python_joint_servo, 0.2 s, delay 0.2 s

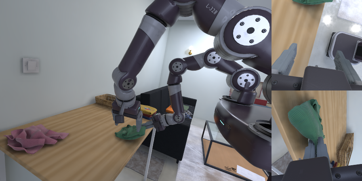R joints 0 60 40 99 0 -76 -90, 479 -190 92, 84 0 -55, 55 0 84, 7. L joints 1 55 -14 116 -125 -34 45, 472 94 217, 4 -45 -89, -100 -9 0, 85. Torso joints 821. Base. Camera 273 556 463, 37 -91 -19, -91 -40 14
right.servo_j([0.005, 1.046, 0.699, 1.734, -0.005, -1.332, -1.572])
right.gripper.move(0.007)
left.servo_j([0.016, 0.967, -0.252, 2.018, -2.185, -0.590, 0.793])
left.gripper.move(0.085)
torso.move(0.821)
base.move(0.000, 0.000, 0.000)

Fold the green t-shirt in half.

right.servo_j([0.006, 0.808, 0.550, 1.885, -0.009, -0.860, -1.567])
right.gripper.move(0.005)
left.servo_j([0.016, 0.967, -0.252, 2.019, -2.184, -0.589, 0.792])
